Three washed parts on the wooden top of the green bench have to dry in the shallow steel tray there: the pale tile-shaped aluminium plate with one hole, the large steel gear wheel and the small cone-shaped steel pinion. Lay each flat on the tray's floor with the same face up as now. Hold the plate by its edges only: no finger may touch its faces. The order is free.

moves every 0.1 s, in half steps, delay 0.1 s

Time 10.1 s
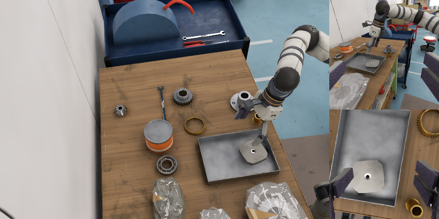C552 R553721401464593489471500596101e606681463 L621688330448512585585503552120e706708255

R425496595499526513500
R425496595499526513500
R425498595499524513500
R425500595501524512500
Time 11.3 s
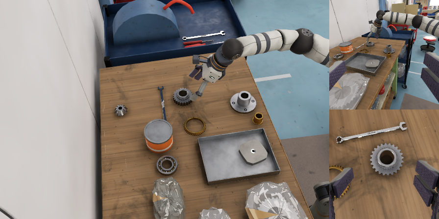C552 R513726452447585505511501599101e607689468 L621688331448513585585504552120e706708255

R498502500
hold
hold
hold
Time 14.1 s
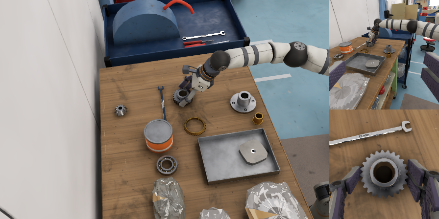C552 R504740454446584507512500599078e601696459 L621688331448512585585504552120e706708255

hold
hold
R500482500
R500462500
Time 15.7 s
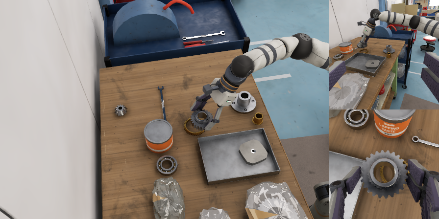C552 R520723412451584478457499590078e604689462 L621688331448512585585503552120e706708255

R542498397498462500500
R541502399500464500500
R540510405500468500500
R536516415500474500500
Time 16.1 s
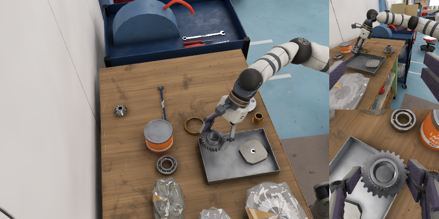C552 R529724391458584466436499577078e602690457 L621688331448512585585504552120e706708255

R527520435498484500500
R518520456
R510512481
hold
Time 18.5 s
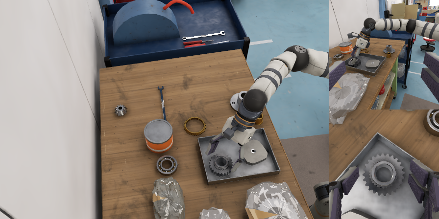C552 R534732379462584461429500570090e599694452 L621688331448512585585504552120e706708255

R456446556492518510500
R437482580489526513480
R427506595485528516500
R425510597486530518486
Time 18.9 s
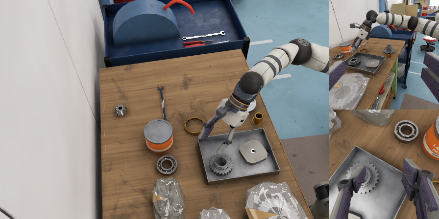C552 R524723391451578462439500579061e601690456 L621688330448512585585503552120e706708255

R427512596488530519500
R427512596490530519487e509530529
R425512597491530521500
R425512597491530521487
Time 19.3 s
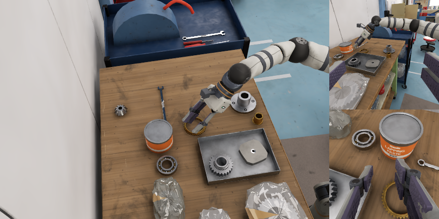C552 R509725411435568468456500590037e604695464 L621688331448512585585504552120e706708255

R428514598493530522500
R429512596495530522488
R430512592495530522500
R434512584497528521495
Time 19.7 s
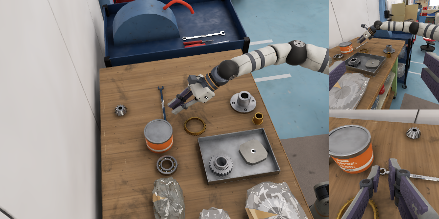C552 R494727430420556479475500597015e604700465 L621688331448513585585504552120e707707255

R449508566498522517500
R466504546499516513500
R482502525
hold
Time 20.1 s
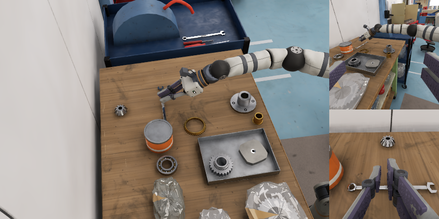C552 R485729443413548490488500599010e602703461 L621688331448513585585504552120e706707255

hold
hold
hold
hold
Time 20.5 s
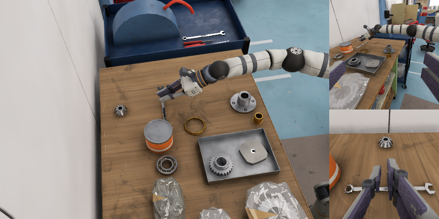C552 R484729443412547490489500599010e602703460 L621688331448512585585504552120e706707255

R500512500
R498526500
R498534500
R498532500
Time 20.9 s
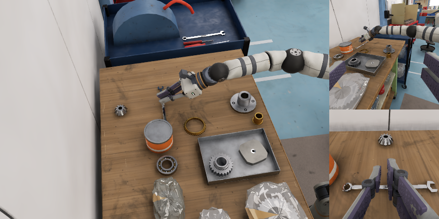C552 R484732443412547490489500599010e601704460 L621688331448512585585504552120e706707255

R500528500
R500524500
hold
R500504500
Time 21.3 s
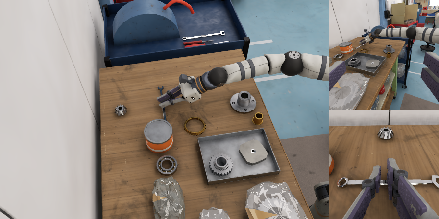C552 R484737443412547490489500599010e601707459 L621688331448512585585504552120e706707255

R500504500
hold
hold
R503504503
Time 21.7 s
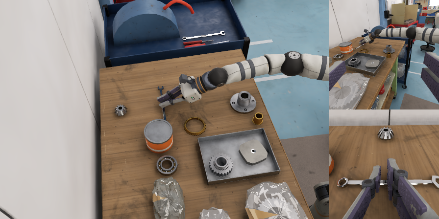C552 R484737443412547490489500599010e601707459 L621688330448512585585504552120e706707255

R509504512
R520506524
R531506533
R543506539
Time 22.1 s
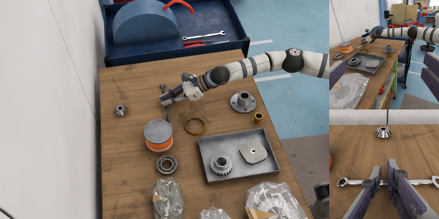C552 R487737446412546490489500599010e603707463 L621688330448512585585504552120e706707255

R556506542
R570506540
R580506532
R584506522
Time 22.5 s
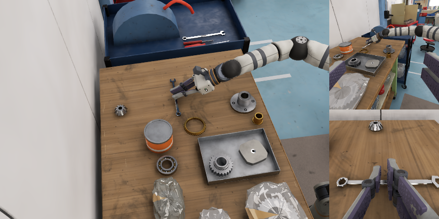C552 R499737454412546491489499599010e612706478 L621688330448512585586504552120e706707255

R585506518
R586506516
R588506513
R586506514
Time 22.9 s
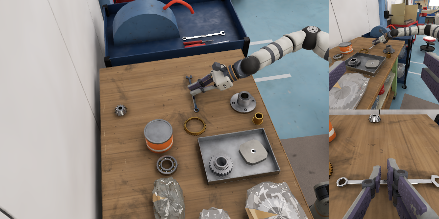C552 R517737458412546491489499599010e626706492 L621688330448512585586504552120e706707255

R581506513
R573506513
R562506509
R549506508
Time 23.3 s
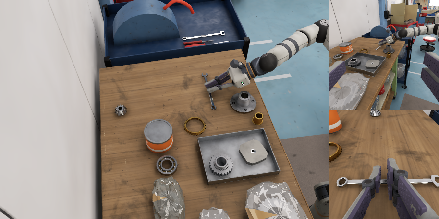C552 R533737460412546491489500599010e639705500 L621688330448512585586504552120e706707255

R536506505
R524506504
hold
hold
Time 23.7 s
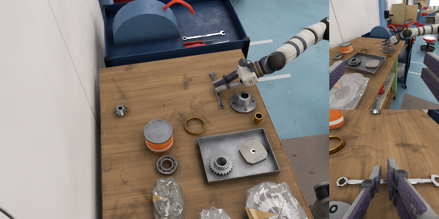C552 R539737461412546490489500599010e646704503 L621688330448512585585504552120e706707255

hold
R500486500
R502468501500500498504
R500452500500492494500
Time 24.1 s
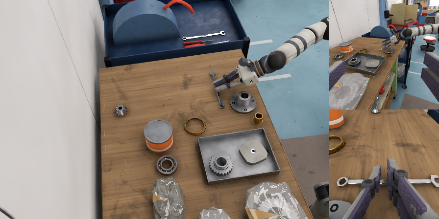C552 R539736461412547490489500599010e647704503 L621688331448512585585504552120e706707255

R500454500502482485500
R498470499506468476500
R498490499510456467504
R498500499512448464500
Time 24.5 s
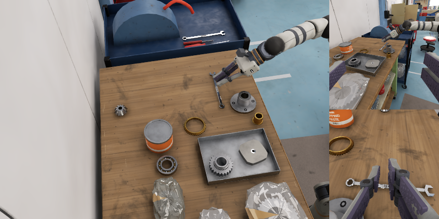C552 R539729462421558479474499597017e646702503 L621688330448512585585504552120e706707255

R499504496514446466504
R500506498518448467500
R500506498523448468503
R500508498526448471500
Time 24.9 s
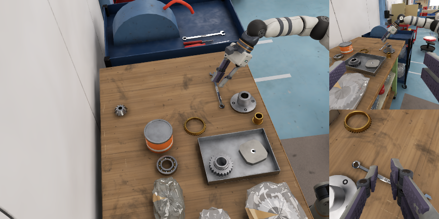C552 R539729461450578462440500580024e635699498 L621688331448512585585504552120e707707255

R500508500529450474503
R500510502533450475500
R499510502535450477504
R499510502536450481500
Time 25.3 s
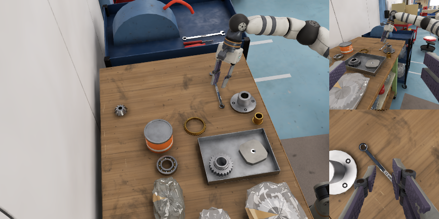C552 R539730462479591466415500553031e619694485 L621688331448513584585504552120e706707255

R497510503539450484503
R498510507541450490500
R498510507541450492503
R496510507540452494500
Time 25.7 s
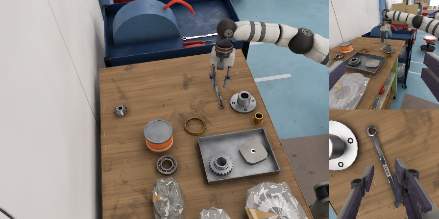C552 R539732462497599486402500519038e607690469 L621688330448513585585504552120e706707255

R495508505538456497500
R495506505531464500500
R497504503521476503500
R499502502511488501500
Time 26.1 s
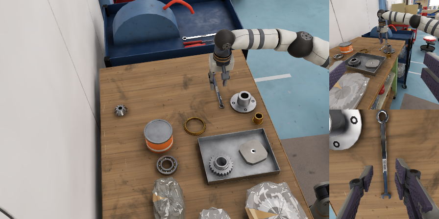C552 R538733463499600509400500490039e604688463 L621688330448512585585504552120e706707255

hold
hold
hold
R500518500
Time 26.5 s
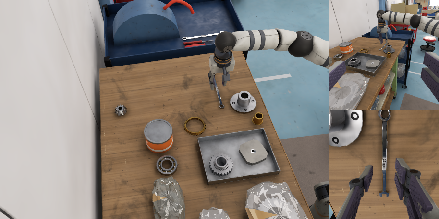C552 R538734463499599512401500487039e605688464 L621688330448512585585504552120e706707255

R500532500498502500500
R500538500
R502532500
R501518498
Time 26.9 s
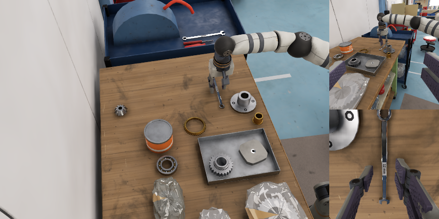C552 R538739463499599511401500488039e605690465 L621688331448512585585504552120e706707255

hold
R500502500
R500502502498500500461
hold
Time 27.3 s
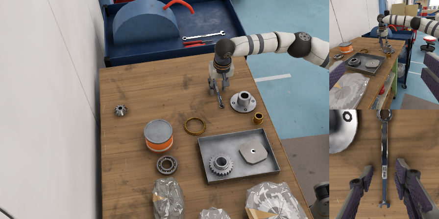C552 R538741463498599511401500488038e605691466 L621688330448512585585504552120e706707255

hold
hold
hold
hold
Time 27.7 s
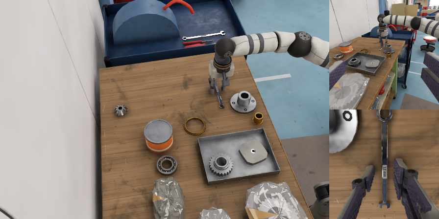C552 R538741463498599510401499488024e606691467 L621688330448512585585504552120e706707255

hold
hold
hold
hold
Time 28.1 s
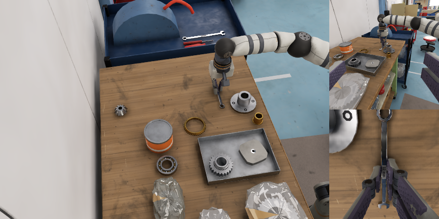C552 R538741463498599510401499488009e606691467 L621688331448512585585504552120e706707255

R500484498
R500466498
R500442500500502500500
R504430499502504500500
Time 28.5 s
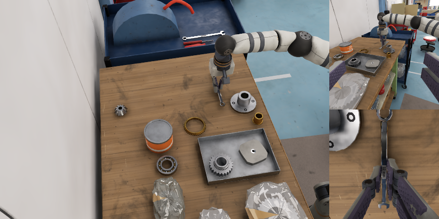C552 R538737463498600510401499488009e605690466 L621688331448512585585504552120e706707255

R512432491502516500500
R522446482501528498500
R527466477500534498500
R529482476500536500500
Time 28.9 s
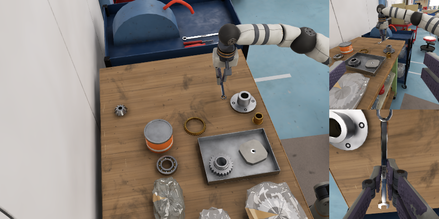C552 R541724461500599511400500502009e606684463 L621688331448512585585504552120e706707255

R529494476500538500500
R530496478498538499500e513488519
R529500476498536499500e512486516
R530500478498538499500e514484513 Le501498498
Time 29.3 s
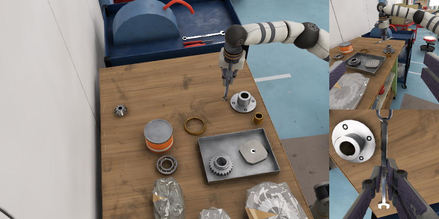C552 R547722456502599510404499528009e608682467 L621688330448512585585504552120e706707255

R529500476500538498500e513484509
R529502476500538498500e511488510
R529500476500536500500e512494514
R529500476498536500500e512492514
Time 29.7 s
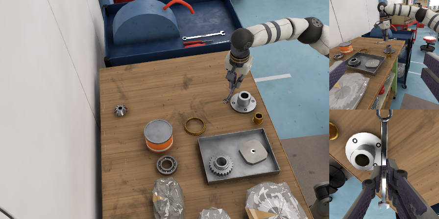C552 R553722451505599510415499552009e611679470 L621688330448512585585504552120e706707255

R530506478498536499500e513488511
R528508479498536499500e513486509
R524516482500532498500e509498510
R519522485500524498500
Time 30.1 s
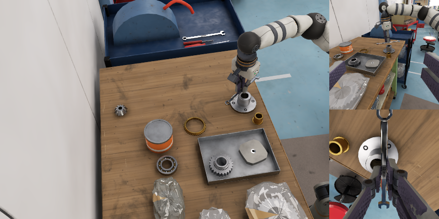C552 R559724446507599508431499572009e614677473 L621688330448512585585503552120e707707255

R510524489500516498500
R505524495500508500527
R501514498
hold
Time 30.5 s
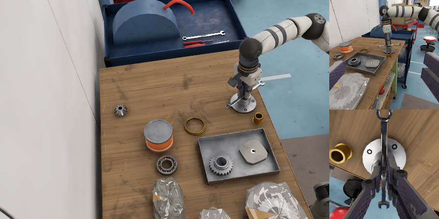C552 R561728444508599507438499579009e614678474 L621688331448512585585503552120e707707255

hold
hold
hold
hold
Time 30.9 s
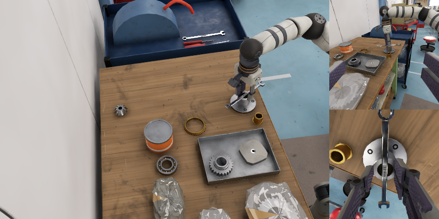C552 R561728444508599507438499578036e614678474 L621688330448512585585504552120e707707255

R500502500
hold
hold
R500476502
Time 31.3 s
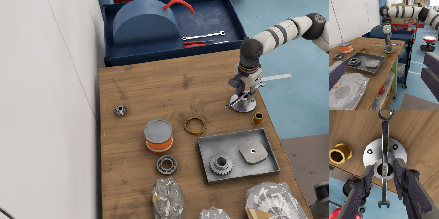C552 R561728444508599507438499578036e614678474 L621688330448512585585504552120e707707255

R502454501498504499500
R509448504490512494500
R515462511481520488500
R518478516476524485500
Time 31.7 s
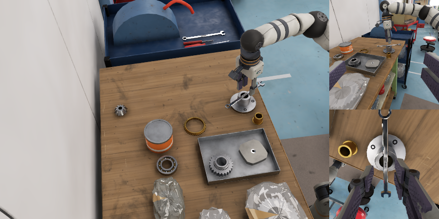C552 R562720445510599502442504582036e615676474 L621688330448512585585504552120e707707255

R518490516474526486500
R518498516474526488500
R518500516474526488500
R518500516472526488500
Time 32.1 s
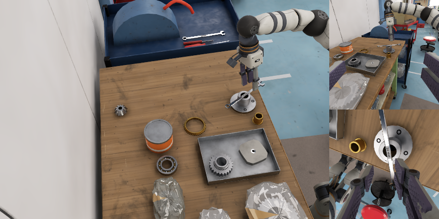C552 R566718449518597481459525588036e618678478 L621688330448512585585504552120e707707255

R518498514471528491500
R518498514471528493500
R518498514471526493497
R516498516472524495497
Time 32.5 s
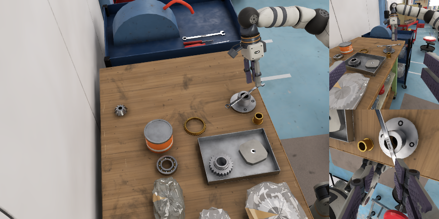C552 R569718451518589459479545587036e623682486 L621688331448512585585504552120e707707255

R516498516470526495500
R518498516470526497497
R518498514471526499500
R516498515471526501500
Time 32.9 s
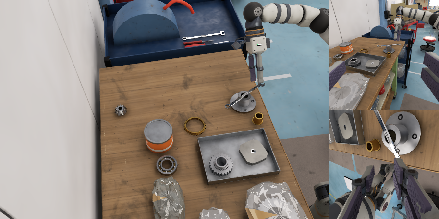C552 R573717455510578439496562578033e631688494 L621688331448512585585504552120e707707255

R516498516469526501500
R517498518469526501500
R515496517470526503500
R515496517470526505500
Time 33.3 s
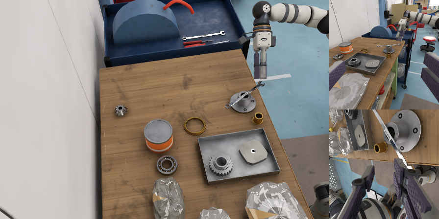C552 R576717458496564423508577563033e643695501 L621688331448512585585504552120e707707255

R516496516471526507500
R517498518471526507500
R517498518471526509500
R515498519473526509500
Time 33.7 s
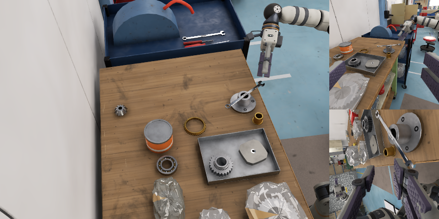C552 R579716461478546414514589544033e656704506 L621688331448512585585504552120e707707255

R515498517474526511500
R516498516472526513500
R517502518473526515500
R515506519475526515500
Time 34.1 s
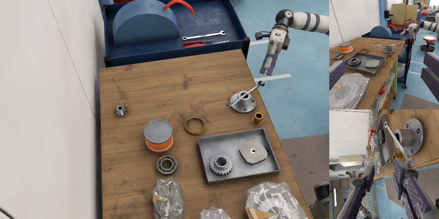C552 R583716465458526413513596523033e671713506 L621688331448512585585504552120e707707255

R515510519475526516500e563556480
R514522515477526516500e557570471
R512538514477524516500e551576465
R503562503484516512500
